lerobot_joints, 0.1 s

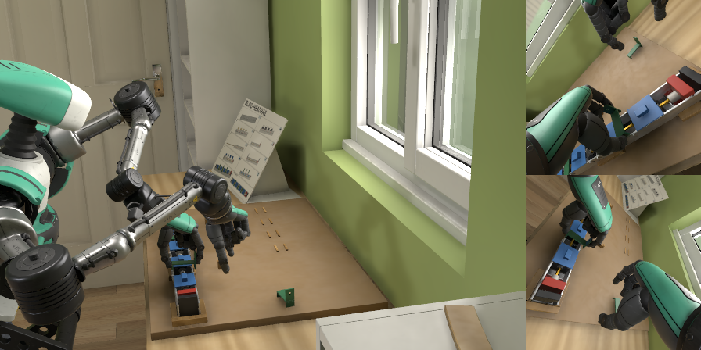R joints 97 71 -68 112 106 -67 -39, 523 -205 139, 16 -4 -99, 26 97 0, 41, tips 15 9 125, 15 85 126, 6 44 74, -10 40 66, -21 39 59. L joints 133 8 -107 117 70 -85 109, 439 -71 84, 4 10 -99, -100 1 -4, 32, tips 15 -13 124, 16 -76 125, 6 -45 62, -11 -43 56, -22 -42 51. Torso joints 121. Base. Camera 396 -1399 686, 16 94 -30, 98 -18 -4
{"right_j1.pos": 97.4, "right_j2.pos": 70.6, "right_j3.pos": -68.3, "right_j4.pos": 111.7, "right_j5.pos": 106.2, "right_j6.pos": -67.3, "right_j7.pos": -38.7, "right_grip.pos": 42, "right_thumb_x.pos": 15.1, "right_thumb_y.pos": 8.6, "right_thumb_z.pos": 124.5, "right_index_x.pos": 14.7, "right_index_y.pos": 84.9, "right_index_z.pos": 125.6, "right_middle_x.pos": 6.1, "right_middle_y.pos": 43.9, "right_middle_z.pos": 73.8, "right_ring_x.pos": -9.8, "right_ring_y.pos": 40.4, "right_ring_z.pos": 66.0, "right_little_x.pos": -21.4, "right_little_y.pos": 39.4, "right_little_z.pos": 59.3, "left_j1.pos": 132.8, "left_j2.pos": 7.7, "left_j3.pos": -106.5, "left_j4.pos": 117.1, "left_j5.pos": 70.5, "left_j6.pos": -84.5, "left_j7.pos": 109.1, "left_grip.pos": 33, "left_thumb_x.pos": 14.9, "left_thumb_y.pos": -13.5, "left_thumb_z.pos": 124.0, "left_index_x.pos": 15.6, "left_index_y.pos": -75.8, "left_index_z.pos": 125.4, "left_middle_x.pos": 6.3, "left_middle_y.pos": -44.8, "left_middle_z.pos": 62.4, "left_ring_x.pos": -10.5, "left_ring_y.pos": -42.5, "left_ring_z.pos": 55.7, "left_little_x.pos": -22.0, "left_little_y.pos": -41.8, "left_little_z.pos": 50.8, "t1.pos": 120.7, "forward.pos": 0.0, "left.pos": 0.0, "turn_left.pos": 0.0}

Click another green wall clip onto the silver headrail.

{"right_j1.pos": 97.4, "right_j2.pos": 70.6, "right_j3.pos": -68.3, "right_j4.pos": 111.7, "right_j5.pos": 106.2, "right_j6.pos": -67.4, "right_j7.pos": -38.7, "right_grip.pos": 42, "right_thumb_x.pos": 15.1, "right_thumb_y.pos": 9.0, "right_thumb_z.pos": 124.5, "right_index_x.pos": 14.8, "right_index_y.pos": 85.1, "right_index_z.pos": 125.6, "right_middle_x.pos": 6.1, "right_middle_y.pos": 44.0, "right_middle_z.pos": 73.4, "right_ring_x.pos": -9.9, "right_ring_y.pos": 40.6, "right_ring_z.pos": 65.6, "right_little_x.pos": -21.0, "right_little_y.pos": 39.4, "right_little_z.pos": 59.4, "left_j1.pos": 132.3, "left_j2.pos": 7.6, "left_j3.pos": -107.1, "left_j4.pos": 117.3, "left_j5.pos": 69.8, "left_j6.pos": -84.3, "left_j7.pos": 109.7, "left_grip.pos": 17, "left_thumb_x.pos": 16.4, "left_thumb_y.pos": -33.7, "left_thumb_z.pos": 120.9, "left_index_x.pos": 17.8, "left_index_y.pos": -53.7, "left_index_z.pos": 120.3, "left_middle_x.pos": 6.3, "left_middle_y.pos": -44.6, "left_middle_z.pos": 63.0, "left_ring_x.pos": -10.3, "left_ring_y.pos": -42.4, "left_ring_z.pos": 55.8, "left_little_x.pos": -21.4, "left_little_y.pos": -41.3, "left_little_z.pos": 51.2, "t1.pos": 120.7, "forward.pos": 0.0, "left.pos": -0.1, "turn_left.pos": 0.0}
